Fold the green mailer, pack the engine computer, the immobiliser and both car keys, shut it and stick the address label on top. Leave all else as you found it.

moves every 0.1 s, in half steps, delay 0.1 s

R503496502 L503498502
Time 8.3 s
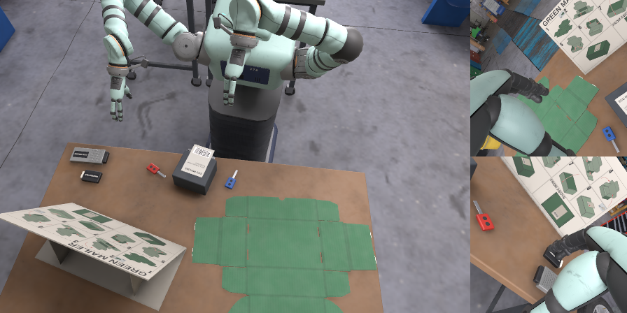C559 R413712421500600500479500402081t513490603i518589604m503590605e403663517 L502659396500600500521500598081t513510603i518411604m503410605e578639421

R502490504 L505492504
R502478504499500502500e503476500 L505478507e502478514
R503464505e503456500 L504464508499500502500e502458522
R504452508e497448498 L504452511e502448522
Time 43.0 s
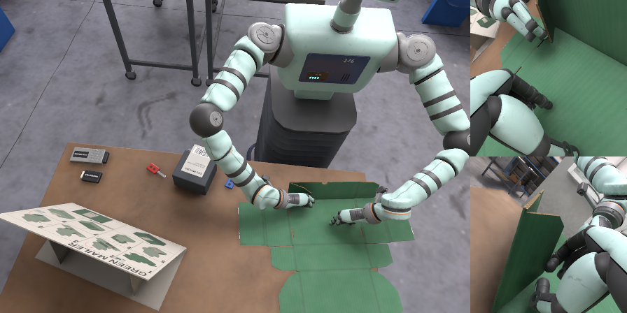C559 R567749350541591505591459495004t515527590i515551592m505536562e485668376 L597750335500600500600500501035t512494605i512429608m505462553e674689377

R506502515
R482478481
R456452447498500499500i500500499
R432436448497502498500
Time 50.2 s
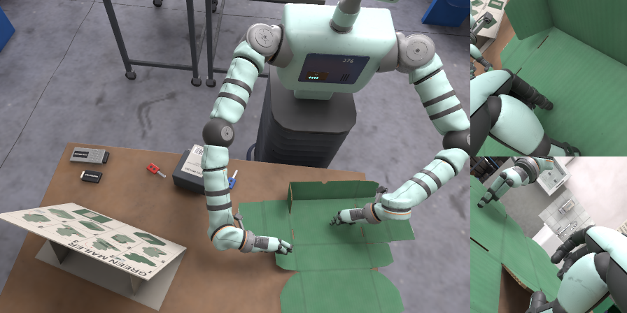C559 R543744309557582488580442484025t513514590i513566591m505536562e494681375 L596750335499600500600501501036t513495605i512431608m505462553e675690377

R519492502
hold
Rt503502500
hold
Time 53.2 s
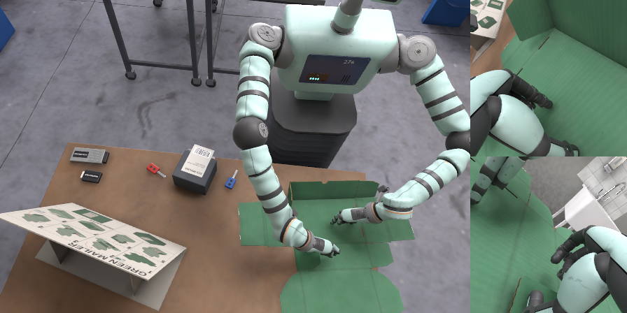C559 R575747310523597494594476476026t516513590i513566591m505536562e513667366 L597747335500600500600500501035t513493606i512429608m505462553e676687377

R413420522500486497500t499500500e437440511 L566390532500494516500
R393418540503480512500t498500500e442410518 L605420545501498531500m500500503
R427428575504476524500t497500500e465390521 L620456565499500546500
R470444599506474531500e490386525 L614482576500500548500
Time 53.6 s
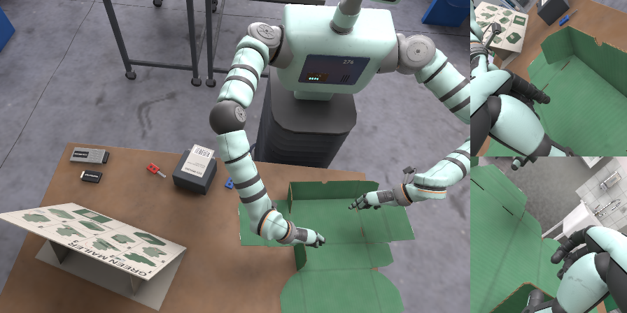C559 R558731314525597495596475486025t515513590i513566591m505536562e498652370 L610725341488599499599512505049t513504605i513421607m505464562e694676387

R491466569505482522500 L571494552499500530500
R496488525 L523500519
R493500502503498502500
L494500498502500501500
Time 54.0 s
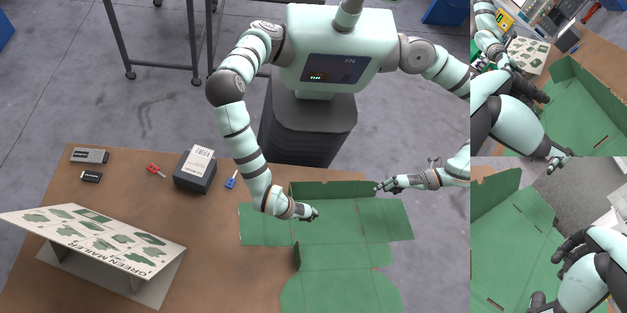C559 R554723328511599499599489497025t513514590i513566591m505536562e496636373 L626722352466594497594534504050t513504605i513420607m505464562e707677406

Li500497499
hold
hold
hold
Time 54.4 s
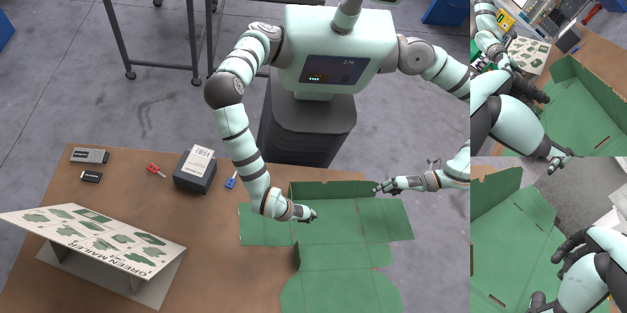C559 R553724327510599500599490497025t513514590i513566591m505536562e496636373 L625723351466594498594534505050t513504605i513421607m505464562e707677406

R500498503
R499498504
L498498503
L499498504
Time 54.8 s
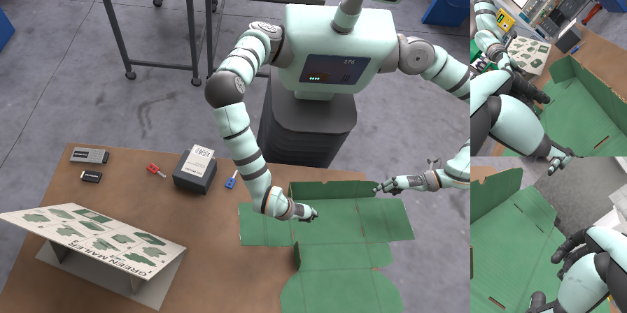C559 R554724328510599500599490497025t513514590i513566591m505536562e496635373 L625723351466594498594534505050t513504605i513421607m505464562e707677406

hold
hold
Rt500499502i500501502m500500501
Rt501496507i500506508m499501510
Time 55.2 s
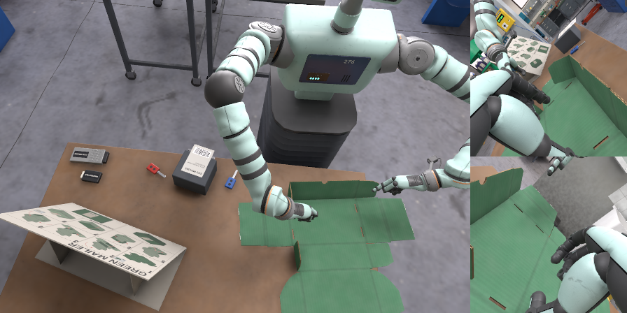C559 R554723328510599500599490497025t513514590i513566591m505536562e496635373 L625723351466594498594534505050t513504605i513421607m505464562e707677406

Rt503489512i502514513m499509527
Rt502481511i503518510m498533539
Rt501480506i504514505m499550532
Rt498487502i502506501m499539517
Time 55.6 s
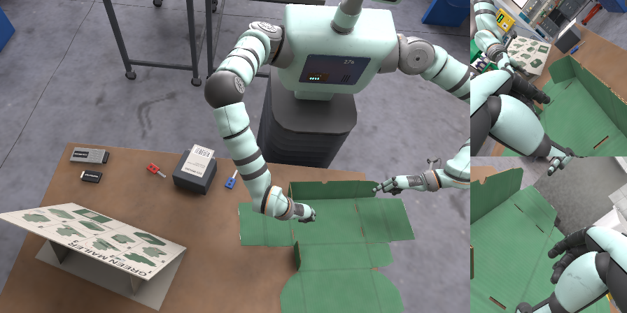C559 R554724328510599500599490497056t515499603i515583604m504553597e496635373 L625723351466594498594534505050t513504605i513421607m505464562e707677406

Rt498495500i502504499m500524502
Rt498498500i501502500m500511500
hold
Rm500504500
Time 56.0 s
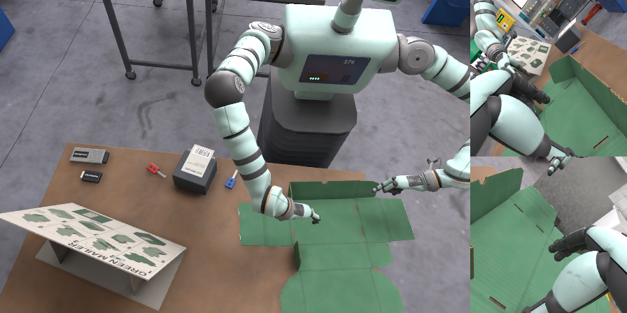C559 R554723328510599500599490497081t513490603i517589604m503588605e496635373 L625723351466594498594534505050t513504605i513421607m505464562e707677406

hold
R502498504 L499498504t500499500i500495499
R530502517499496504500 L519512528501500508500t500496497i500500496
R569508532500492510500 L544528561501500518500t500491492i500506489
R578516537499490514500 L542540575500500523500t500488486i500509488
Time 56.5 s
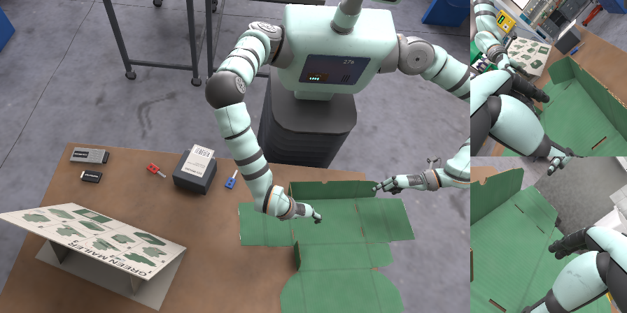C559 R556724329509600500600491499081t513490603i517589604m503590605e498635373 L627724354463593498593537505049t513503604i513419606m505464562e708678409

R563522530499492514500 L527546572498502522500t500489488i500509488e509552579
R539538521501496508500 L506554563499502517500t500490492i500510493e495568567
R521556512500498503500 L488562557t501490497i501510497e488560550
R509576507 L466570549500500503500t501488499i501509499e482556532
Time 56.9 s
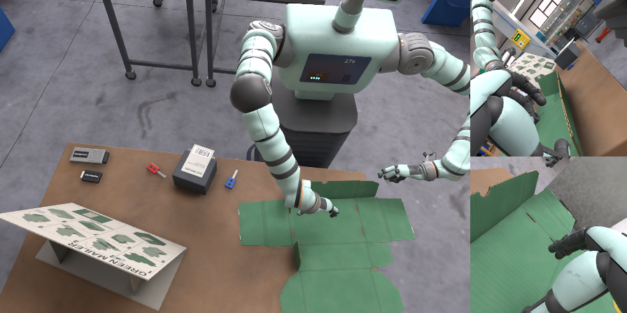C559 R570730335500600500600500504081t513490603i517589604m503590605e511635369 L633734369449586497586551504028t513489591i513433592m505464562e711687427

R506590505 L454572545500500503500t501490500i501512500e475558521
R502574504498500499500 L465548531t501493500i501510500e481540511
R500546503 L486516514i501505500e493514502
R500528503 L498500506500500500500t501496500i501503500e500502497
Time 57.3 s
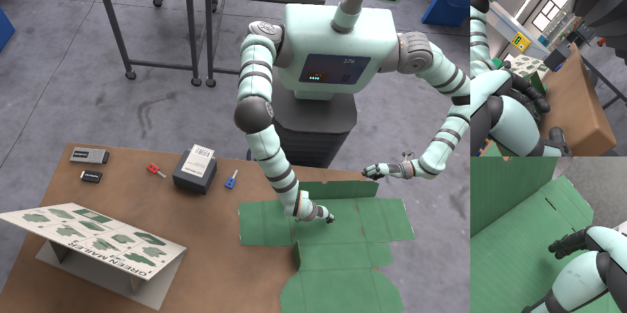C559 R572748336500600501600500505081t513490603i517589604m503590605e514649366 L625749377447585498585553504010t514477591i514445592m505464562e707699433

R499520504 Lt500502499i501505498
R496516505 Lt500504500i500501500
Lt500499500i500501500
hold
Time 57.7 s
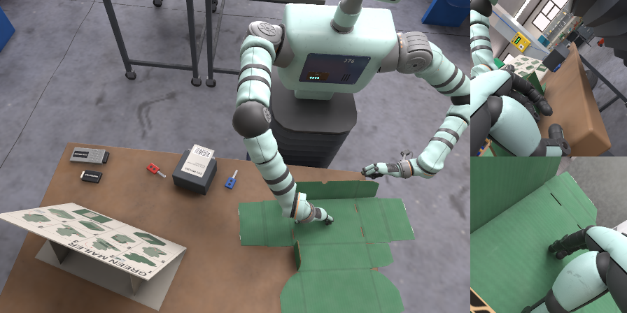C559 R572751336502600499600498505081t513490603i517589604m503590604e513654366 L625749378447585497585553504007t515477590i515450591m505464562e707699433

Rm501499502 Lt500496500
Lt500497498i500504498
Lt501489494i502511494m500500498
Rm500500503 L498496499t500499500i500499500m500499500
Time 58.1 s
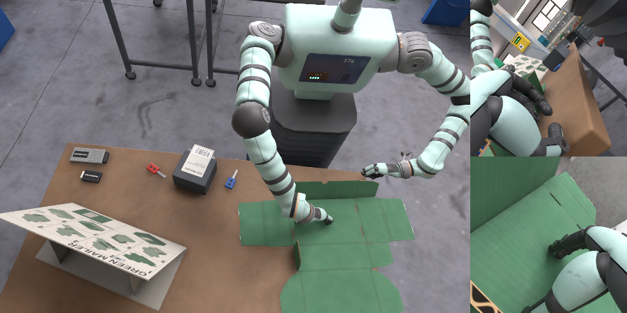C559 R572751336502600499600498504081t513489603i517589604m503590604e513654366 L625749378447585498585553504004t515473590i515450591m505464562e707699432

L498496496i499496502m500500501
hold
hold
L497498498
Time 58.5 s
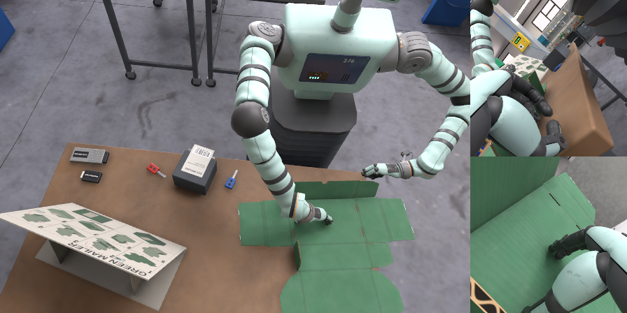C559 R572751336503600499600497504081t513489603i517589604m503590605e512654366 L625749378447585498585553504002t515472590i515450591m505464562e707699432

L495500493
L493500492
L493498492
L493498492
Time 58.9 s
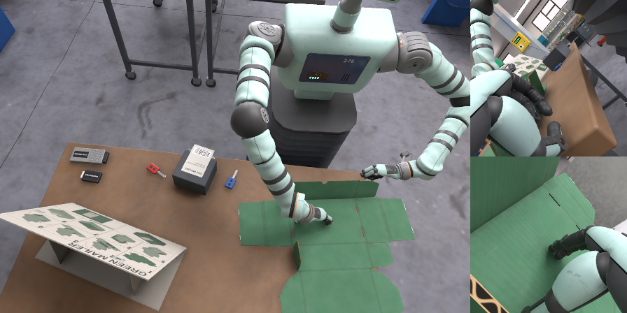C559 R572751336503600499600497504081t513489603i517589604m503590605e512654366 L624749377447585498585553504003t515472590i515449591m505464563e706700431

L496498489
Rm500500501 L510492475500496497500
L522484459499494494500
L521482445501492493500
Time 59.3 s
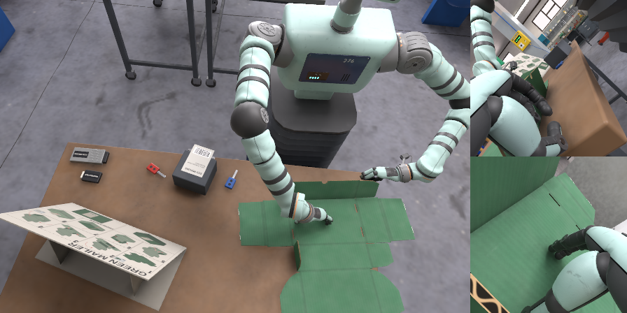C559 R572751336503600499600497504081t513489603i517589604m503590605e512654366 L624749373448585497585552505003t515472590i515449591m505464563e706700429

L510484433501490493500
L494486431501492493500
L480490435502494494500
L467494443504498495500m500499500e475500439
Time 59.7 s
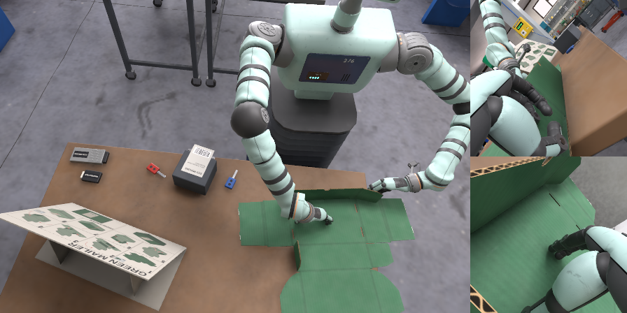C559 R572751336503600499600497504081t513489603i517589604m503590605e512654366 L626746360453588495587548510003t515472590i515449591m505464562e704698420

L458496451504500495500
L448496463504500495500
R498514503 L439498477504502495500
L438502491504502495500i500499500
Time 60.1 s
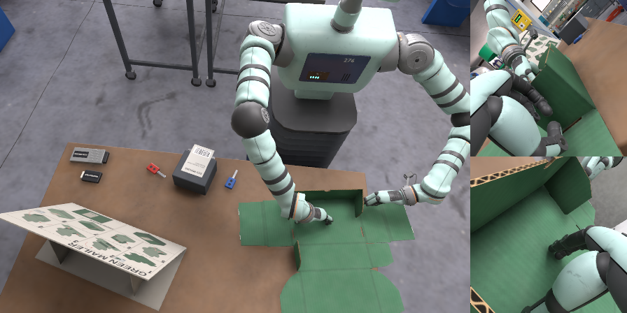C559 R572751336503600499600497504081t513489603i517589604m504589605e512654366 L618746349455589497589545512004t515473590i515450591m505463562e698699408

L439504505504500495500
L443508516504500495500
L452512525
L462514528501502498500i500499501
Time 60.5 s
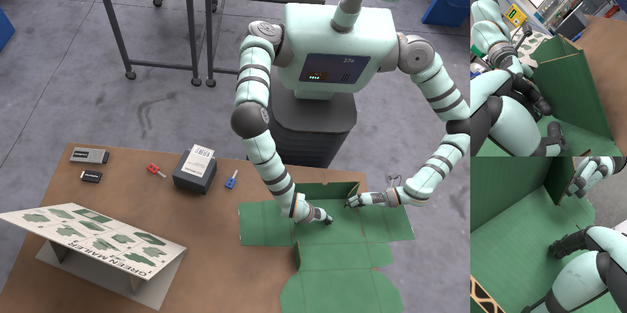C559 R572751336503600499600497504081t513489603i517589604m504590605e512654366 L604747349458591501590541512004t515473590i515449591m505463562e692701401

L471514530
L482510526500500500500
L495502516
L521476483
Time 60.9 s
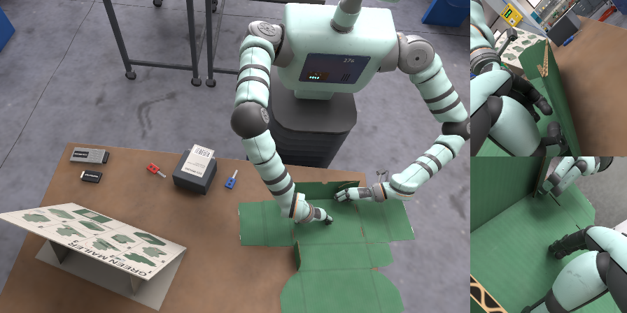C559 R572751336503600499600497504081t513489603i517589604m504590605e512654366 L598750355459591502591541512004t514472590i515448592m505463562e691703401

L547448453499500502500t501500501i500501500
L573434456495498503500
L588432476493496505500e550454527
Rt499501500 L581434501495498506500e551452536
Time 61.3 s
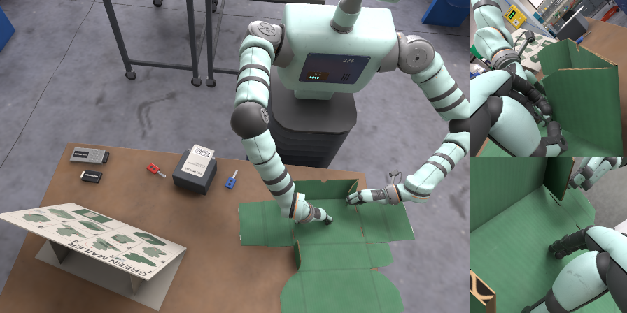C559 R572751336503600499600497504081t513489603i517589604m504590605e513654366 L607741349458591499590542512004t515472591i515449592m505463562e695698402

L560440518496500505500
L532464515499500502500
L509488505
hold
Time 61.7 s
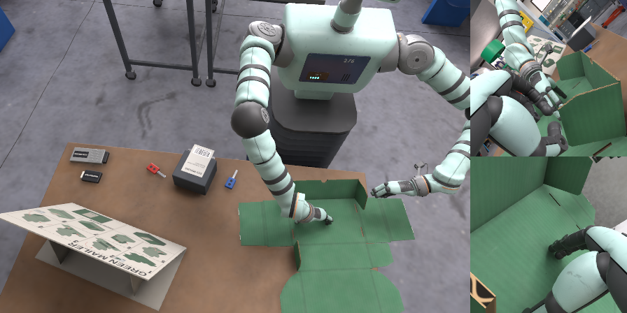C559 R572751336503600499600497504081t513489603i517589604m503590605e512654366 L621730350455589496589545512004t515472591i515449592m505463562e704689409

Rt500501500
hold
hold
Rt500502500
L501498496500498500500t500502500i499497500
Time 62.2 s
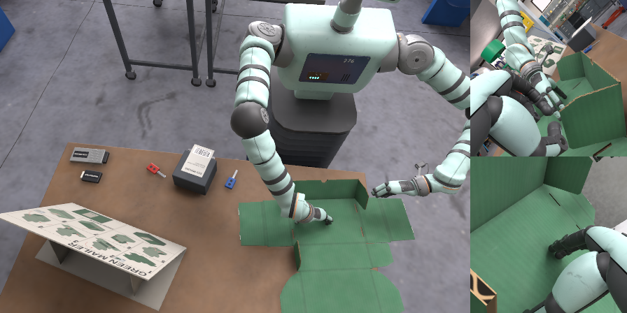C559 R572751336503600499600497504081t513490603i517589604m504590605e512654366 L621729350455589496589545512004t515472591i515449592m505463562e704689409

Rt500503501 L508504465500488490500t500508499i499492499
L515510433501480480500t499513500i498487499
Rt500504501 L521514419502482476500t499512501i499488500
Rt501505501 L527520419502486476500t499508501i499493500
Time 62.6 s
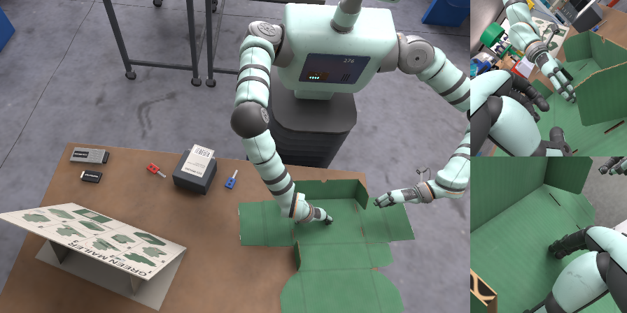C559 R572751336503600499600497504081t513490603i517589604m504590605e512654366 L623731340464593493591536521017t514481591i514440591m505463562e703687405

Rm499499502 L533528424504490475500t499504500
Rt501505501 L536534426506494477500
Rt500503500 L531540430506496477500
L518546435505496478500
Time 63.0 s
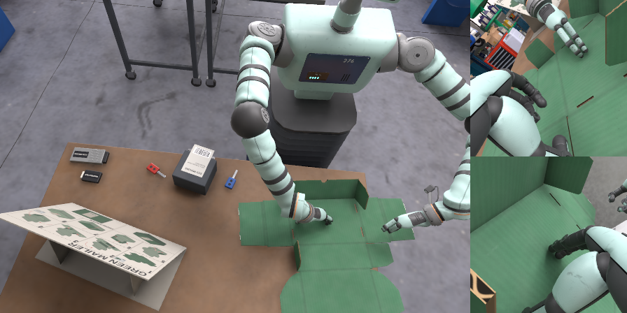C559 R572751336502600499600498505081t513493604i517589604m503590605e513654366 L631739324481598496594519527025t513487591i513435592m505463562e696686394

Rm499498501 L504558444503498484500
Rt500501500 L493564454
L493542474
Rm500498501
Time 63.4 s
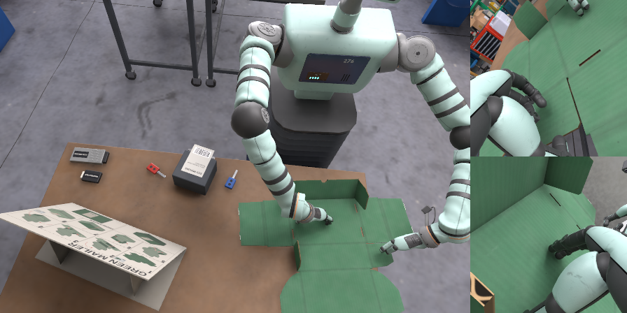C559 R572751336502600499600498505081t513492603i517589604m503590605e513654366 L631751313489599498595511528025t513487591i513435592m505463562e684691384

hold
hold
hold
Rm500498502
hold
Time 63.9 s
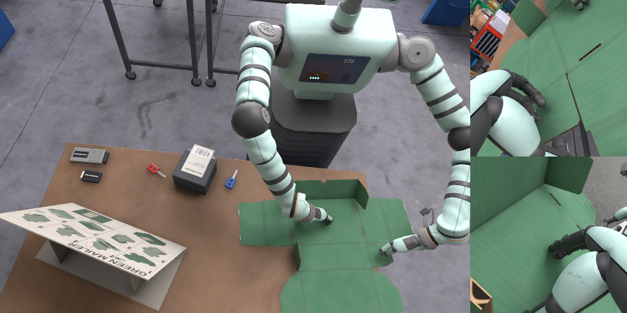C559 R572751336502600499600498505081t513492603i517589604m503590605e513654366 L631752312490599497595510528025t513487591i513435592m505463562e682692383

hold
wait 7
L501506498493500522500
L503514500488500544500
L506520502486498550500
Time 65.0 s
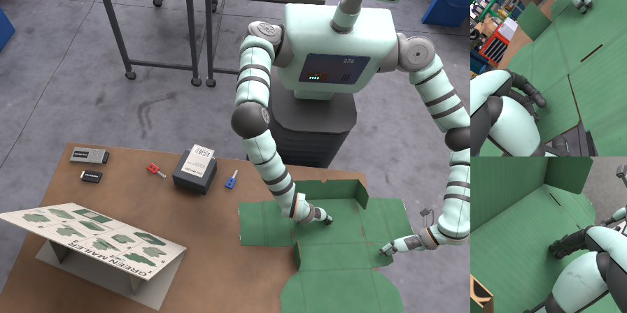C559 R572751336502600499600498505081t513492603i517589604m503590605e513654366 L631753312479598494594522528025t513487591i513435592m505463562e682694385

L502520501485498544500
L492512501489500530500
L479504501495500516500
L477498500498500509500
